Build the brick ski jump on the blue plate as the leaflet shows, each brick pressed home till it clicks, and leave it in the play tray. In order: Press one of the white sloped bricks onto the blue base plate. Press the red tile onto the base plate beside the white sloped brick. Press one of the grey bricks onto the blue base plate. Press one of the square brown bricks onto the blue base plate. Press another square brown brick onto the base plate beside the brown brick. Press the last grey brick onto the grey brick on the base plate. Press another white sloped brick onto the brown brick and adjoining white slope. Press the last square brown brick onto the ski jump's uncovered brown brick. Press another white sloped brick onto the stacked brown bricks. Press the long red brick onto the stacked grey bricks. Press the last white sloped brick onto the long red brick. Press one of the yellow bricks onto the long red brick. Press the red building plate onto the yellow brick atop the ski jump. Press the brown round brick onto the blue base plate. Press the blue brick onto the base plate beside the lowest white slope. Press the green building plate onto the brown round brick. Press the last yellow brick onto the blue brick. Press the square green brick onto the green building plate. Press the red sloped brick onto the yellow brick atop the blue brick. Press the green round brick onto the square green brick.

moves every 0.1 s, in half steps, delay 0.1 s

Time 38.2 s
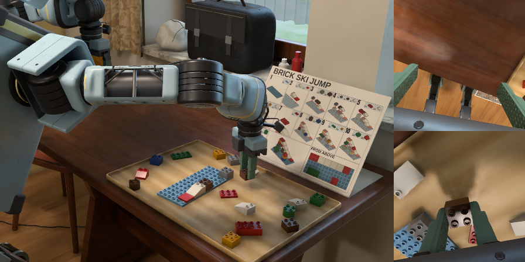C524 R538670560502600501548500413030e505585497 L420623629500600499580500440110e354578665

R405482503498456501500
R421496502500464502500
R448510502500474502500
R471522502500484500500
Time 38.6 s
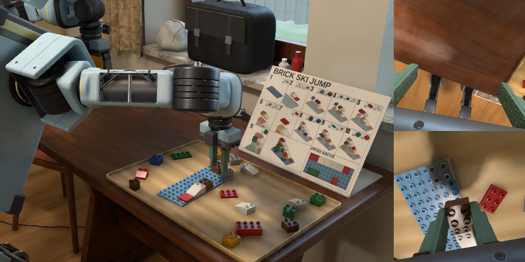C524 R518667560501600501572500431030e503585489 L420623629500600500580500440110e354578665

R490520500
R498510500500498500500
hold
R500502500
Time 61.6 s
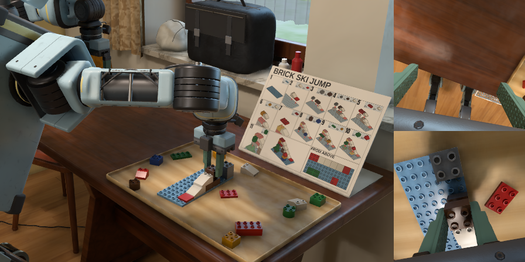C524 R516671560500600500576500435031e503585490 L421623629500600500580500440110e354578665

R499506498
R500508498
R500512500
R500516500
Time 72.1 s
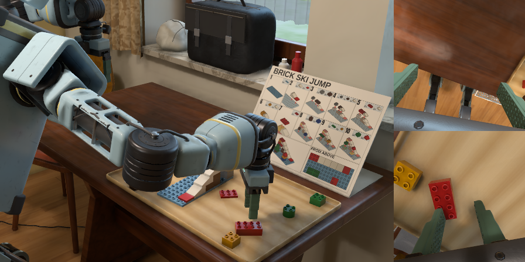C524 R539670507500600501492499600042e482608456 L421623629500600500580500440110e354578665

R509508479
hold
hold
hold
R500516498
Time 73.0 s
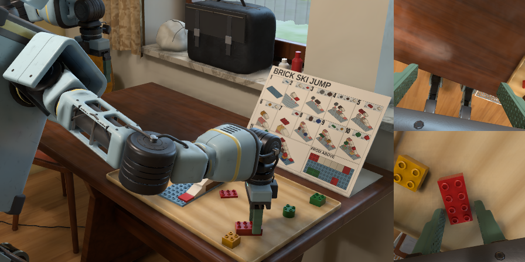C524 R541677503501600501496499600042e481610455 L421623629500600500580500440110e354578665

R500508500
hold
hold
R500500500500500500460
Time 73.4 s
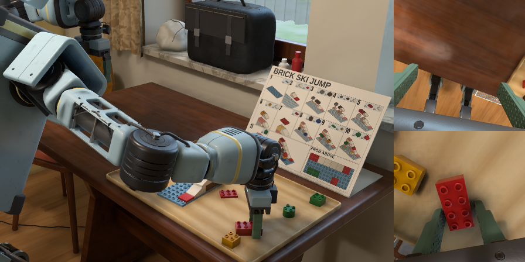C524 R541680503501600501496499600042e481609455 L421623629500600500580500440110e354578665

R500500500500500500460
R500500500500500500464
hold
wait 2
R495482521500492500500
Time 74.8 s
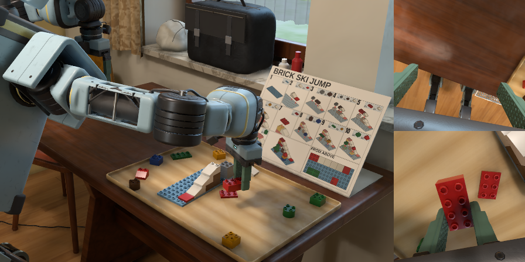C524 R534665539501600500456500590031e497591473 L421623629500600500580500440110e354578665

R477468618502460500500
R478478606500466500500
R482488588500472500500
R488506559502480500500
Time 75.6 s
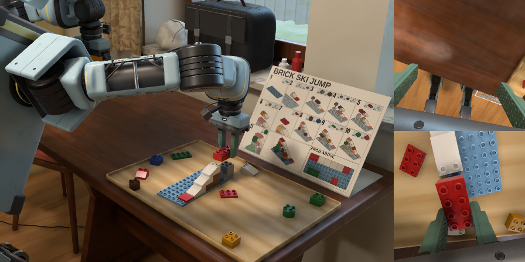C524 R527661572500600501425500566031e505578504 L421623629500600500580500440110e354578665

hold
hold
R500504500
R498510500
R498520500
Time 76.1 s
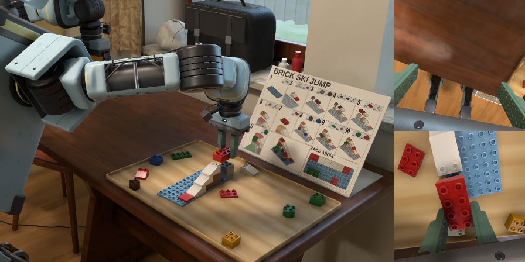C524 R527662573500600501424499565031e505578504 L421623629500600500580500440110e354578665

R498528500
R500522500
R500510498
R499506498
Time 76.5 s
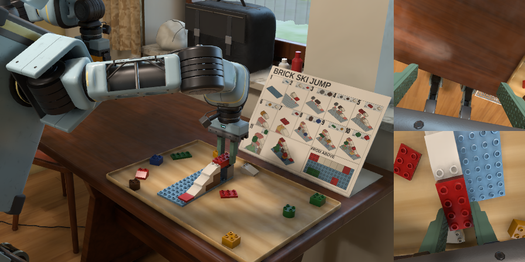C524 R526667573500600501424499565031e505579505 L421623629500600500580500440110e354578665

R499508498
R500512500
R500516500
R500520500
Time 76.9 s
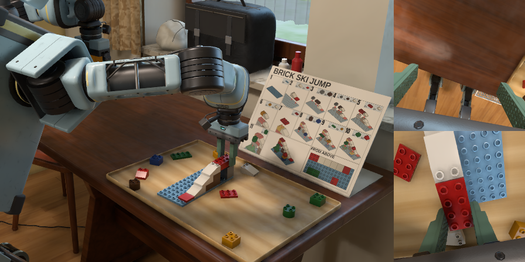C524 R526668572500600501424499565031e506580505 L420623629500600500580500440110e354578665

R500518500500500500500
R500520500
R500518500
R500510500
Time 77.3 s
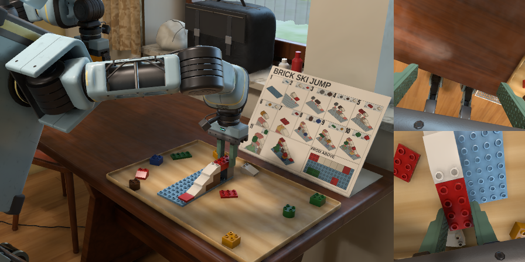C524 R526669572500600501424500565031e506580506 L420623628500600500580500440110e354578665

R500502500
R500500500
hold
hold
R500500500500500500511
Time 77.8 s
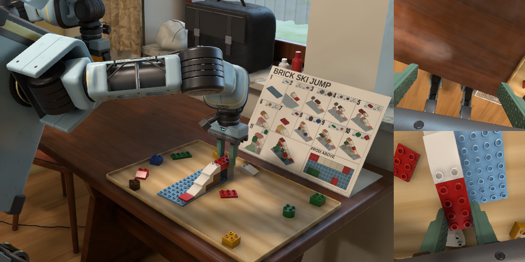C524 R526669572500600501424500565031e506580505 L420623629500600500580500440110e354578665

hold
hold
hold
R500496500
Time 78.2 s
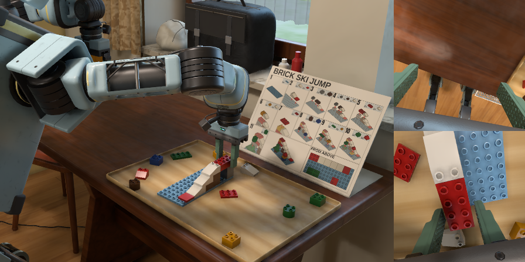C524 R526669572500600501424500565042e506580505 L421623629500600500580500440110e354578665

R502474500500504500500
R507452504500514500500
R522460511500548500500
R539480517500582500495
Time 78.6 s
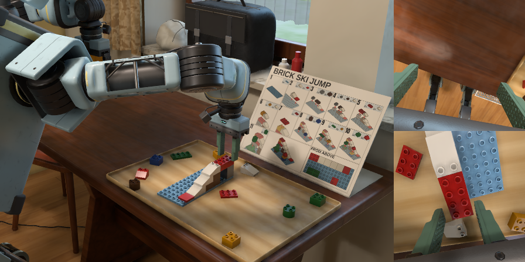C524 R527662573500600501431499572042e505578504 L420623629500600500580500440110e354578665

R546500521498596500500
R548512523498598500500
R546520523500598500500
R543522520500596500500
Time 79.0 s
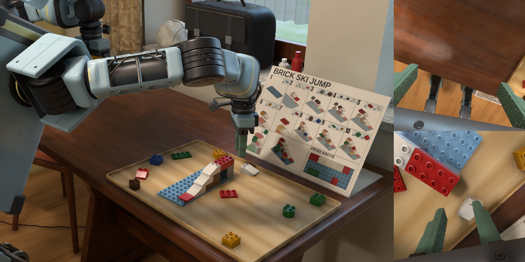C524 R537662578500600500496500600037e505577512 L421623629500600500580500440110e354578665

R535524516500586500500
R528528513500572498500
R517530508500546498500
R506528501500522500500
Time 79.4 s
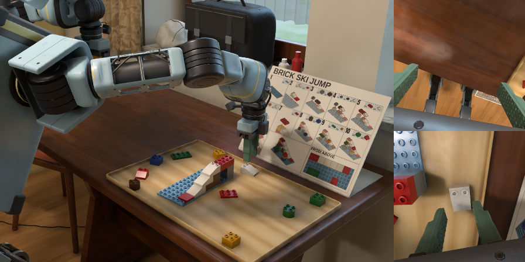C524 R545668581500600500553499585037e506580522 L421623629500600500580500440110e354578665

R500518500500508500500
hold
hold
hold
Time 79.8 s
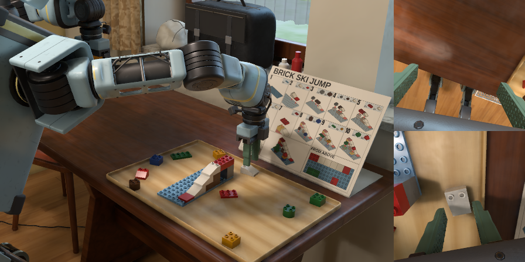C524 R545671581500600500558500581037e506582524 L421623629500600500580500440110e354578665

R500518500
R498534501
R498538501
R500532502
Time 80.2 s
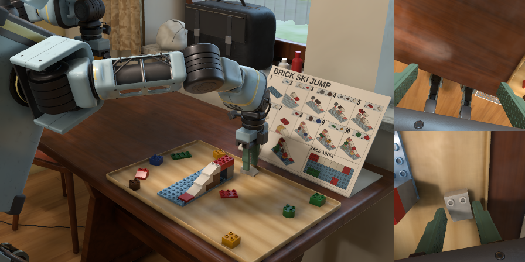C524 R544676581500600500558500581037e506584525 L421623629500600500580500440110e354578665

R500520500
R500510500
hold
hold
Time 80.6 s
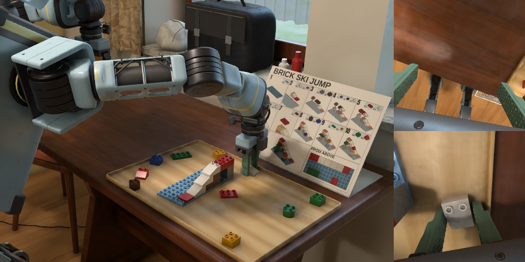C524 R545680581500600500558500581037e506587526 L421623629500600500580500440110e354578665

R500500500500500500463
hold
hold
hold
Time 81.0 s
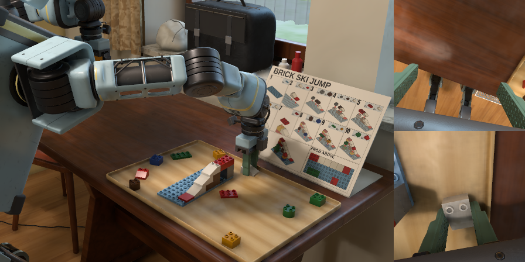C524 R545680581500600500558500581031e506587526 L420623629500600500580500440110e354578665

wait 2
R500474500500502500500
R498446500500508500500
R493432496500538500500
R484432488500570500500
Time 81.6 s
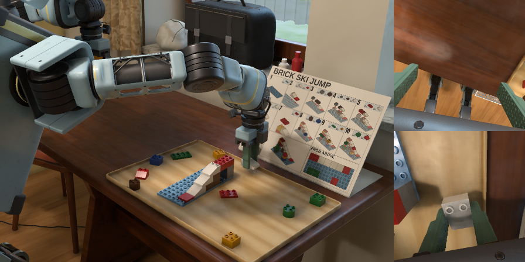C524 R544672581500600501563499577031e506583524 L421623629500600500580500440110e354578665

R473436482500586500500
R463446475500586502500
R452460468500586502500
R445472463500588502500
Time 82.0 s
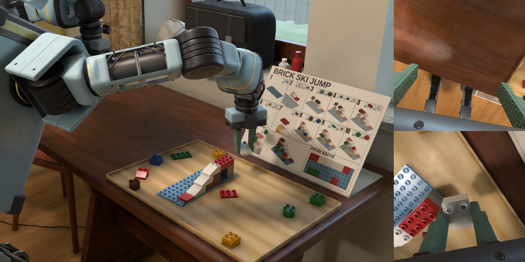C524 R538659577501600501597499525031e504573516 L421623629500600499580500440110e354578665

R439486461500588502500
R439496461500586502500
R446506465498578501500
R457514472500566500500
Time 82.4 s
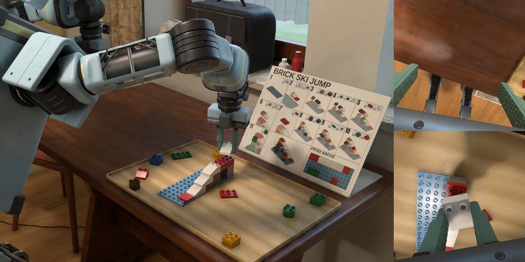C524 R525657568500600501592500461031e502566504 L420623629500600499580500440110e354578665

R473522484500546500500
R487524493500528502500
R499518498500512502500
R500510500500504500500
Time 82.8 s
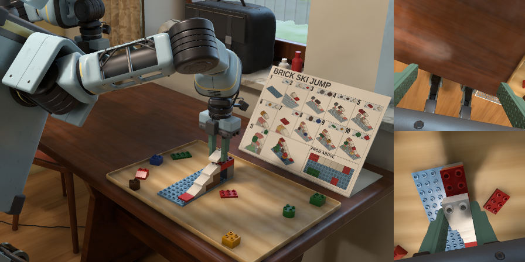C524 R520661565500600501576501435031e501565501 L420623629500600500580500440110e354578665

R500504500
hold
hold
R500502500
R502506499500500498500
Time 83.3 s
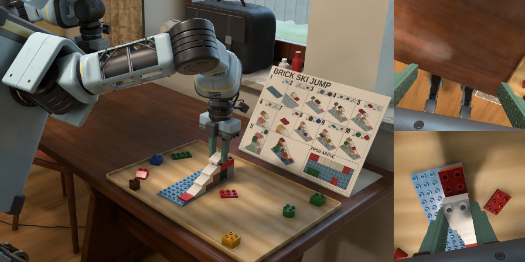C524 R520662565500600501576501435031e502566502 L421623629500600500580500440110e354578665

R502508499
R500508500
R500514500
R500524500
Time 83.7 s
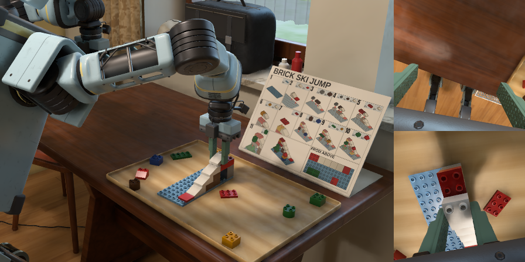C524 R520663565501600501576500435031e502566502 L420623628500600500580500440110e354578665

R500528500
R500532500
R500532498
R500522498
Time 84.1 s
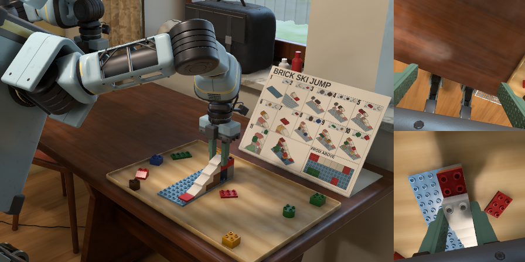C524 R520664565501600501576500435031e502567503 L420623628500600500580500440110e354578665

R500514498
R500504498
R500502498
hold
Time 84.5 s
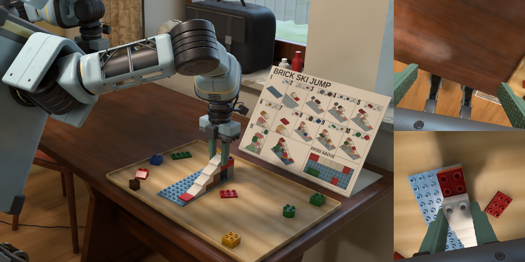C524 R520664565501600501576500435031e502567503 L420623629500600500580500440110e354578665

hold
hold
R500502500500500500511
hold
R500500500
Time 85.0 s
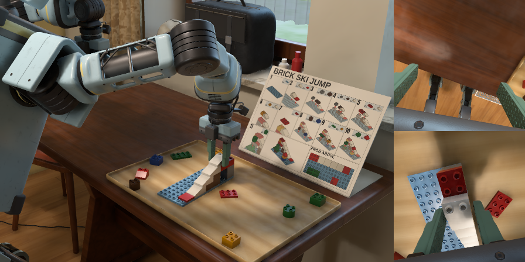C524 R520664565501600501576500435039e502567502 L420623629500600500580500440110e354578665

hold
R500494500
R500474500
R501452506500502500500
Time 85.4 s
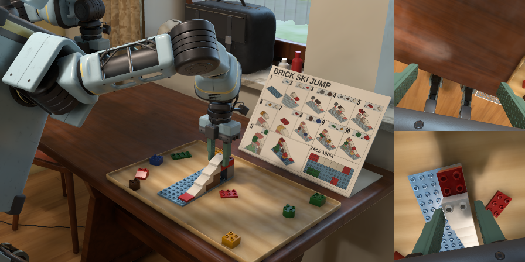C524 R520663565501600501576500435042e502566502 L421623629500600500580500440110e354578665

R503452540500512500500
R505466575500522500500
R506496598498530501500
R508524607498532501500
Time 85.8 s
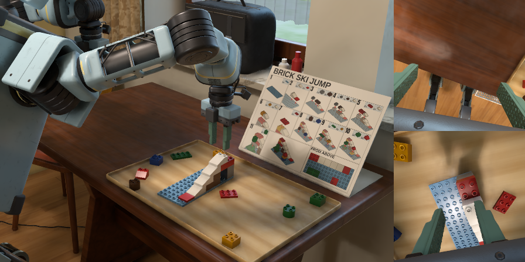C524 R521654576501600501568500426042e501562508 L420623628500600500580500440110e354578665

R506540606500532500500e505542604
R505544604502534499500e507566584
R506546588502530499500e504570571
R507546569502524500500e501568558
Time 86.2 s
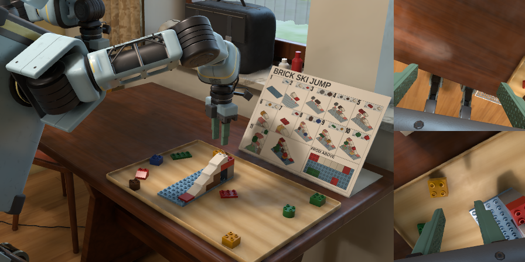C524 R522663599500600500548500412042e502570531 L421623629500600500580500440110e354578665

R505542540502516499500e503554531
R503536515500508498500e501536515
R501520502
R500508498
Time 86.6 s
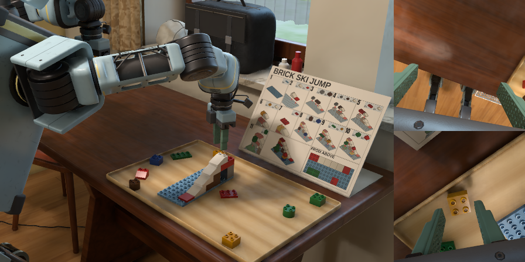C524 R522671606500600500539500408042e502581540 L421623629500600500580500440110e354578665

hold
hold
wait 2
R500518500
R498534501
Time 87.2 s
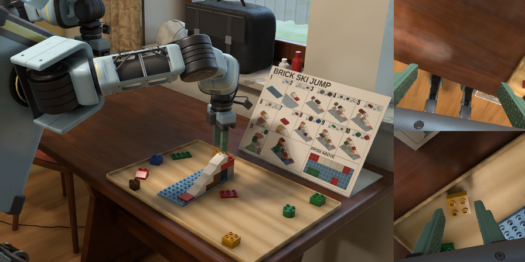C524 R523671606501600501539500408042e502582540 L421623629500600500580500440110e354578665

R498536501
R500530500
R500520500
R500510500
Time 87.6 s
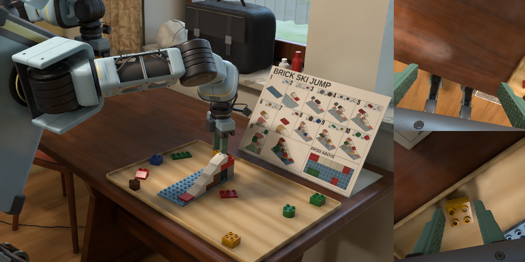C524 R522678607501600501539500408042e502586542 L421623629500600500580500440110e354578665

hold
hold
R500500500500500500460
R500500500500500500460
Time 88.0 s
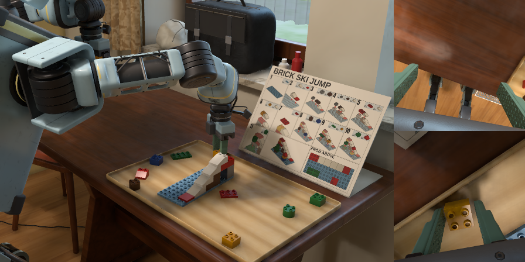C524 R522680606501600501539500408042e502587542 L420623629500600500580500440110e354578665

R500500500500500500461
hold
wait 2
R499474494500496500500
R502448484500490500500
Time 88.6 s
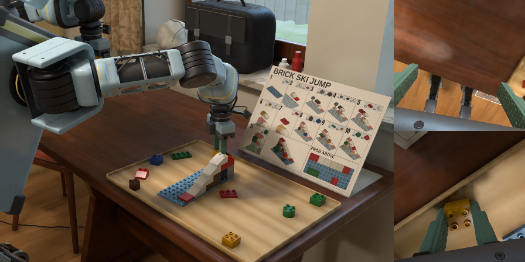C524 R522680606501600501539500408031e502587542 L421623629500600500580500440110e354578665

R506430456500478500500
R508428428500468500500
R512434411500464502500
R514446403500464502500
